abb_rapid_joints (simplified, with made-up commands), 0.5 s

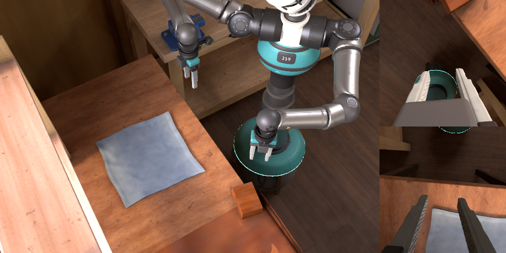R joints 21 113 -6 130 -63 88 -100, 243 -319 162, 0 0 -100, 71 70 0, 46. L joints 82 12 -74 79 80 -101 73, 444 -23 67, -1 -3 -100, 13 -99 3, 41. Torso joints 220. Camera 1193 5 1350, -52 -19 -83, -27 96 -5
T_ROB_R: MoveAbsJ [21.2,113.0,-6.2,130.1,-63.4,88.4,-100.5], v10, fine, tool0;
T_ROB_R: g_MoveTo 46.3;
T_ROB_L: MoveAbsJ [82.0,11.6,-73.6,78.8,80.5,-101.3,72.8], v10, fine, tool0;
T_ROB_L: g_MoveTo 40.6;
Set_torso [219.8];

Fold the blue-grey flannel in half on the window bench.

T_ROB_R: MoveAbsJ [17.4,120.4,-10.2,128.6,-61.9,79.5,-63.9], v60, fine, tool0;
T_ROB_R: g_MoveTo 29.5;
T_ROB_L: MoveAbsJ [81.3,3.6,-72.4,72.1,79.5,-99.3,84.4], v150, fine, tool0;
T_ROB_L: g_MoveTo 29.6;
Set_torso [218.9];
